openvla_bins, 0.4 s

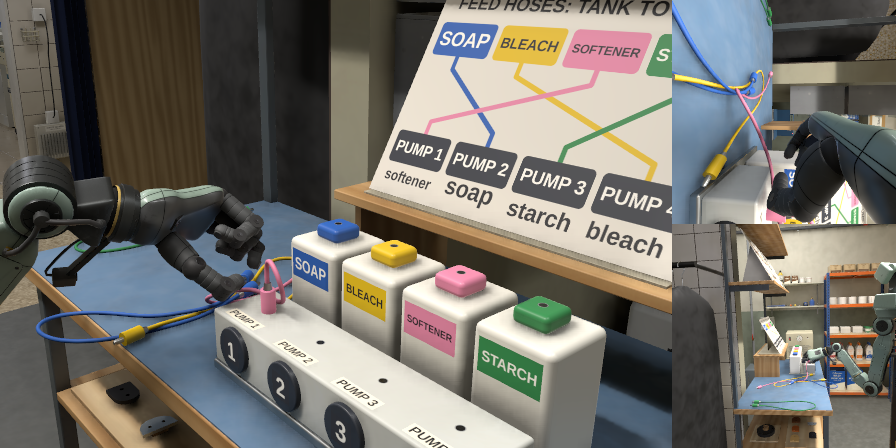R -100 63 869, 79 61 5, 32 -49 81, 15, tips 23 33 129, 23 80 131, 8 53 90, -14 48 79. Base. Camera 443, 0 -95 -32

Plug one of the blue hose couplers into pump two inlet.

89 127 150 125 48 119 32 128 128 128 128 128 128 128 128 128 128 128 128 128 128 128
